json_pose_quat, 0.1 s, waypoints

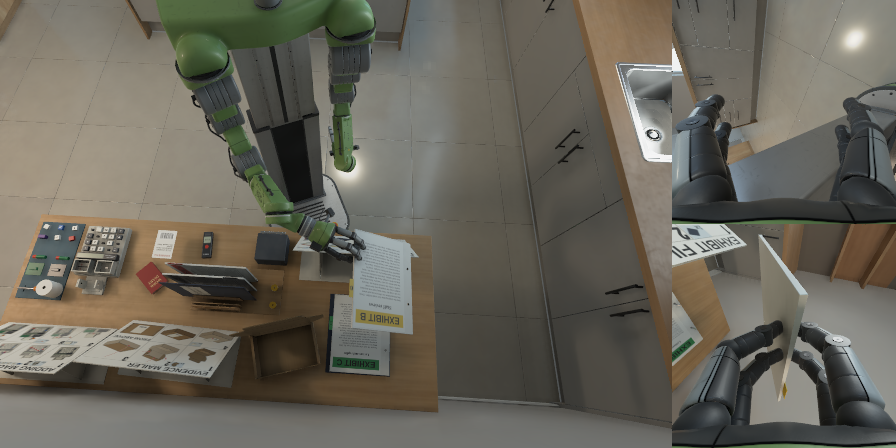R 592 45 1204, 66 71 -25, 2 32 95, 0, tips 19 -6 145, 18 9 146, -18 8 147, -18 -7 145. L -106 228 697, -81 13 -58, 58 -3 -82, 126, tips 19 74 147, 18 -74 146, -18 -74 147, -18 74 147. Base. Camera 853 -117 2199, -34 12 -93, 34 94 0
{"right": {"position": [0.592, 0.045, 1.204], "rotation": [0.282, 0.211, 0.763, 0.541], "gripper": 0.000, "thumb": [0.019, -0.006, 0.145], "index": [0.018, 0.009, 0.146], "middle": [-0.018, 0.008, 0.147], "ring": [-0.018, -0.007, 0.145]}, "left": {"position": [-0.106, 0.228, 0.697], "rotation": [0.359, -0.656, -0.599, 0.288], "gripper": 0.126, "thumb": [0.019, 0.074, 0.147], "index": [0.018, -0.074, 0.146], "middle": [-0.018, -0.074, 0.147], "ring": [-0.018, 0.074, 0.147]}, "base": [0.000, 0.000, 0.000]}

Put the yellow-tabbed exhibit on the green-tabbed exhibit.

{"right": {"position": [0.593, 0.044, 1.205], "rotation": [0.280, 0.212, 0.763, 0.542], "thumb": [0.019, 0.022, 0.127], "index": [0.018, -0.035, 0.109], "middle": [-0.018, -0.035, 0.113], "ring": [-0.018, 0.033, 0.114]}, "left": {"position": [-0.105, 0.227, 0.698], "rotation": [0.361, -0.655, -0.598, 0.288], "thumb": [0.018, 0.074, 0.147], "ring": [-0.018, 0.074, 0.146]}, "base": [0.013, -0.009, 0.001]}
